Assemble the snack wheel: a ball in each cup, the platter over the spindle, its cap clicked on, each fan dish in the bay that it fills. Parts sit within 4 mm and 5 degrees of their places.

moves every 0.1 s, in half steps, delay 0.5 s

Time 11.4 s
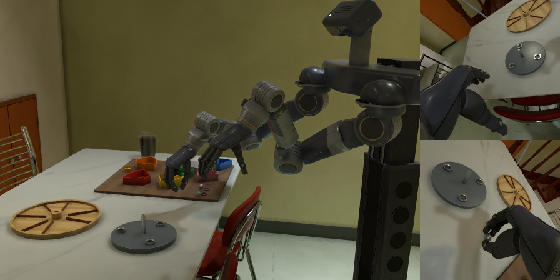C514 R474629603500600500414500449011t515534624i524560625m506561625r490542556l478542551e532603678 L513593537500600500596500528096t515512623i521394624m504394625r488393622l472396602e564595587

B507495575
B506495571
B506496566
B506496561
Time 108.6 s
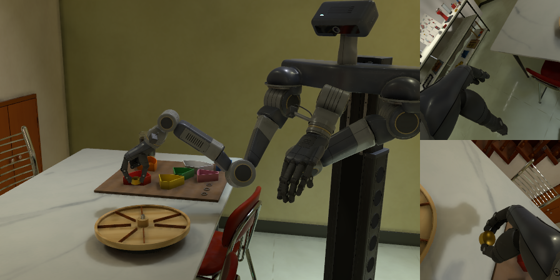C514 R438625617499600501400499510024t514527624i524565625m507567625r490543556l478542551e529618613 L553592510500600499571500571096t515512623i521394624m504394625r488393622l472396602e572595580

R528496401500488500500
R528498405498488500500t504532488
R525500418498490500500
R521500432500490500500
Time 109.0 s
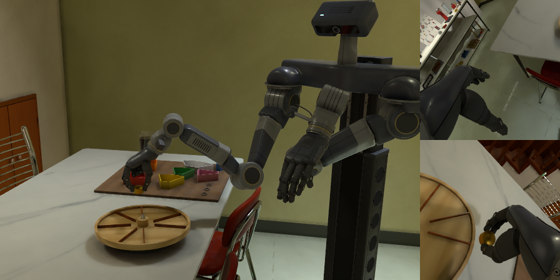C514 R444626595499600501400499500024t514527624i524565625m507567625r490543556l478542551e534618608 L553592510500600499571500571096t515512623i521394624m504394625r488393622l472396602e572595580

R515504454
R510506474498496500500
R506504490
R504502498
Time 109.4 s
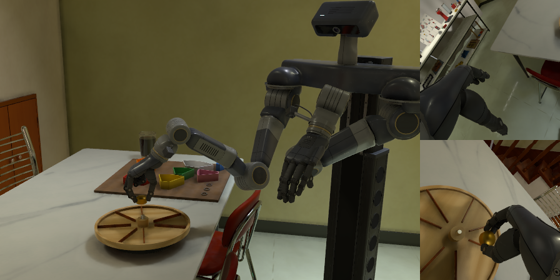C514 R450626573500600500400500491024t514527624i524565625m507567625r490543556l478542551e537615602 L554593510500600500571500571096t515512623i521394624m504394625r488393622l472396602e572595580

hold
hold
hold
hold
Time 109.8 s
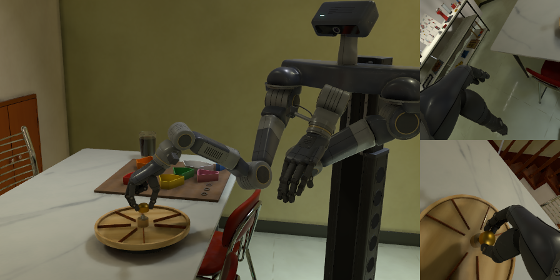C514 R452627564500600500401500487024t515527624i524565625m507567625r490543556l478542551e537614601 L554592510500600500571500571096t515512623i521394624m504394625r488393622l472396602e572595580

R500498502
hold
hold
Rt505532488
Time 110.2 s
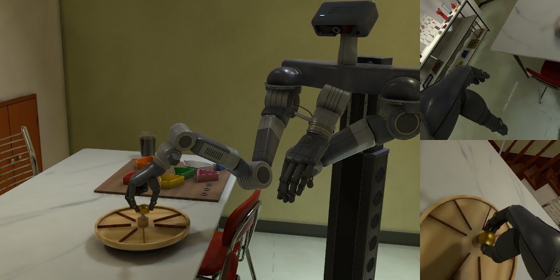C514 R452627564500600500401500487024t515527624i524565625m507567625r490543556l478542551e538614601 L554592510500600500571500571096t515512623i521394624m504394625r488393622l472396602e572595580

hold
R502498502
R502506502500500502500
R500514504
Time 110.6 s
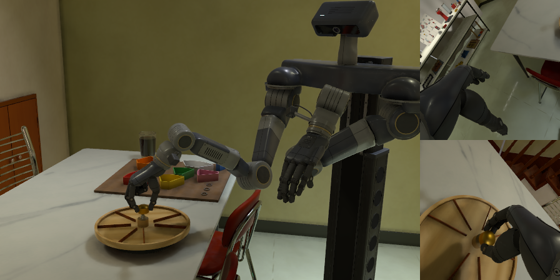C514 R452627564500600500401500487024t515527624i524565625m507567625r490543556l478542551e537614601 L554592510500600500571500571096t515512623i521394624m504394625r488393622l472396602e572595580

R500516502
R500514502
R502508502
hold
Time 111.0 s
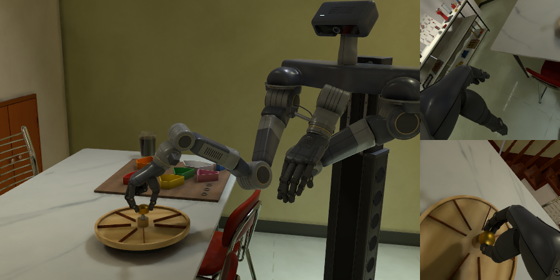C514 R452627564500600500401499487024t516527624i524565625m507567625r490543556l478542551e538615601 L554592510500600500571500571096t515512623i521394624m504394625r488393622l472396602e572595580

hold
R502502500
R504508500
R504514502
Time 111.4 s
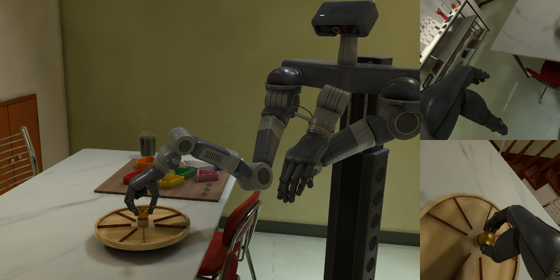C514 R451631564499600500401499487024t516527624i524565625m507567625r490543556l478542551e538616603 L554592510500600500571500571096t515512623i521394624m504394625r488393622l472396602e572595580

R504518504
R504522504
R504526504
hold
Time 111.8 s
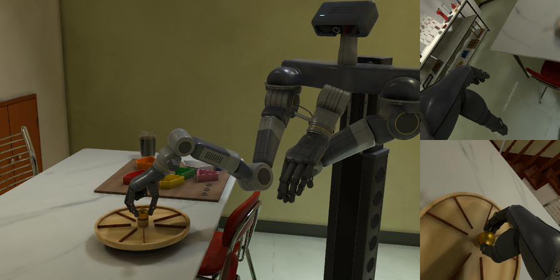C514 R451632564499600500401499487024t516527624i524565625m507567625r490543556l478542551e539616603 L554592510500600500571500571096t515512623i521394624m504394625r488393622l472396602e572595580

Rt503532487m499485494
hold
hold
R504530504
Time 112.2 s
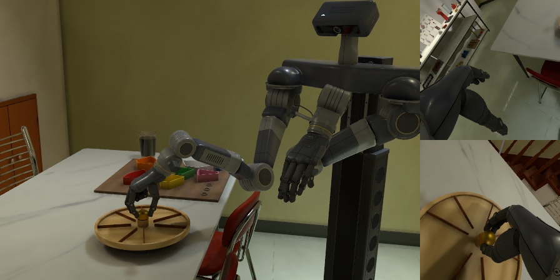C514 R451632564497600499401497487024t516527624i524565625m507567624r490543556l478542551e539617603 L554592510500600499571501571096t515512623i521394624m504394625r488393622l472396602e572595580

R504534506
R506542506
R506550508504500496500
R506554508
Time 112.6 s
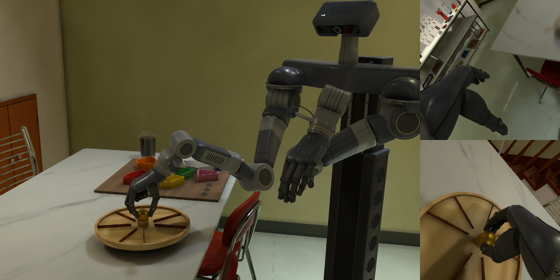C514 R451632564497600499401497487024t516527624i524565625m506567624r490543556l478542551e539617603 L554592510500600500571500571096t515512623i521394624m504394625r488393622l472396602e572595580

R506552508
R506552508
hold
hold
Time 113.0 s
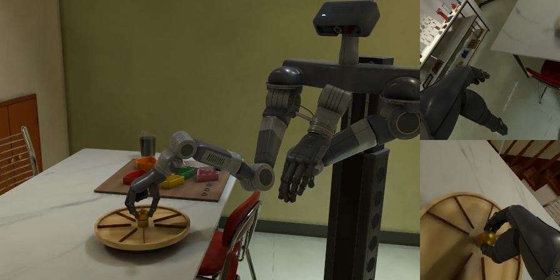C514 R452633564496600498401496487023t516527623i524565625m506567624r490543556l478542551e540618604 L554592510500600500571501571096t515512623i521394624m504394625r488393622l472396602e572595580

R506546508
R504542508
R502530506
R502518504
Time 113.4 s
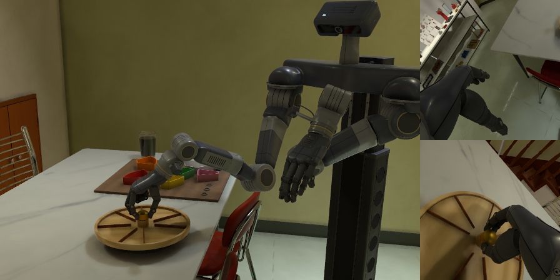C514 R452634564495600498401495487022t516529623i524565625m506567623r490543556l478542551e540618604 L555592510500600500571501571096t515512623i521394624m504394625r488393622l472396602e572595579

R500508502
R500498502
R500492502
R500490502
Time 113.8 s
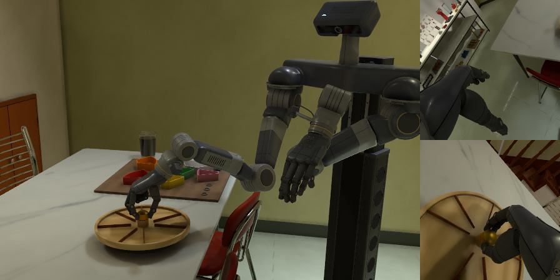C514 R452634564496600499401496487022t516529623i524565625m506568623r490543556l478542551e539618604 L554592510500600500571501571096t515512623i521394624m504394625r488393622l472396602e572596579

hold
hold
R502492500t501517496i498492498m500492498
R502490500t499500500i500499500m500499500
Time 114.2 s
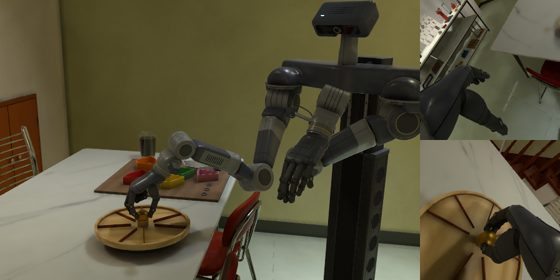C514 R451633564499600500401499487024t516528623i524565625m506567624r490543556l478542551e538617603 L553593510500600500571500571096t515512623i521394624m504394625r488393622l472396602e572595579

Rt500499500i500501500m500501500
R502490500t500498499i500502499m500503499
R504486500t500498499i500504499m500504499
R504480504t500493500i500508500m500508500r500499502l500499501
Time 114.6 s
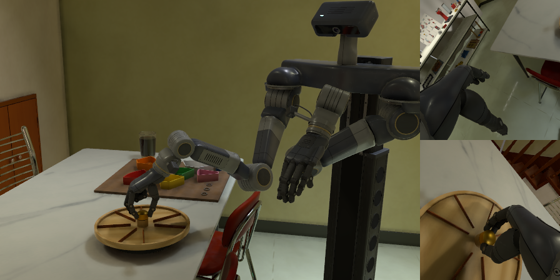C514 R451633564499600500401499487024t516527623i524565625m506567624r490543556l478542551e538616603 L553592510500600500571500571096t515512623i521394624m504394625r488393622l472396602e572595580

R502472512t500484501i500516501m500516501r500500504l501497503
R498468524t499478501i499522501m500522501r500499504l500499504
R497478544502500500500t499475500i499526500m500526500l500499503
R495488564504498500500t499481500i499519500m500519500r500497504l501499506
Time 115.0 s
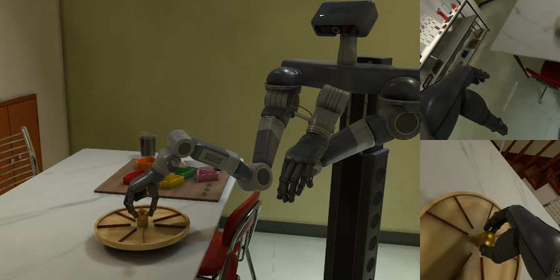C514 R451631564499600500401499487029t516524624i525567625m506570624r490543556l478542551e538616603 L553592510500600500571500571096t515512623i521394624m504394625r488393622l472396602e572595580

R491496584504498500500t500488499m500510499r500498504
R488500598504498500500i500503500m500503500r500499504
R488500602504498500500t500499500i500501500r500500502
R490498602504498500500r500500502e492510524
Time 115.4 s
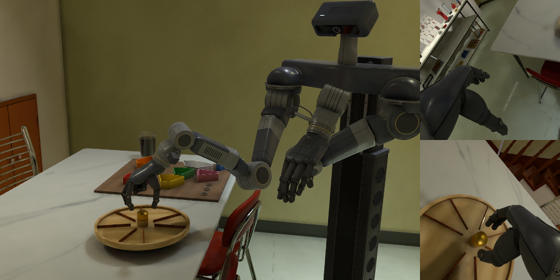C514 R451625568498600500401499487067t515506625i524587626m506589626r490542560l478540554e536615603 L554592510500600500571500571096t515512623i521394624m504394625r488393622l472396602e572595580

R490500602506498500500e490508522
R490500602
R490500602504498502500
R488498602506498502500
